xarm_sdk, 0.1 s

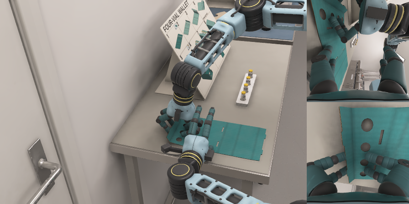R 546 -146 -2, 14 -4 -99, -96 25 -15, 30, tips 19 -25 110, 19 21 106, -19 21 106, -19 -26 111. L 463 -69 75, -25 -96 -8, -2 -8 100, 112, tips 19 66 131, 19 -65 131, -19 -65 131, -19 66 131. Base. Camera 471 761 765, 13 -81 -57, -99 -10 -8
right.set_servo_cartesian([545.5, -146.0, -1.7, -171.4, 0.1, -104.8])
right.set_gripper_position(227)
right.move_thumb(18.6, -25.3, 109.9)
right.move_index(18.6, 20.7, 106.0)
right.move_middle(-18.6, 20.7, 106.2)
right.move_ring(-18.6, -25.5, 110.6)
left.set_servo_cartesian([462.6, -68.8, 75.2, 94.5, -0.3, -14.7])
left.set_gripper_position(850)
left.move_thumb(18.6, 66.0, 131.1)
left.move_index(18.6, -65.3, 131.4)
left.move_middle(-18.6, -65.1, 131.4)
left.move_ring(-18.6, 66.1, 131.0)
base.move(0.0, 0.0, 0.0)

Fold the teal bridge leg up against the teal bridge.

right.set_servo_cartesian([539.8, -144.3, -3.7, -165.9, -0.1, -104.8])
right.set_gripper_position(146)
right.move_thumb(18.6, -18.7, 106.6)
right.move_index(18.6, 17.2, 106.0)
right.move_middle(-18.6, 17.2, 106.1)
right.move_ring(-18.6, -15.4, 105.0)
left.set_servo_cartesian([463.3, -68.6, 65.8, 95.2, 0.1, -14.6])
left.move_thumb(18.6, 66.1, 131.0)
left.move_index(18.6, -89.9, 117.2)
left.move_middle(-18.6, -89.8, 117.6)
base.move(0.0, -0.1, 0.0)
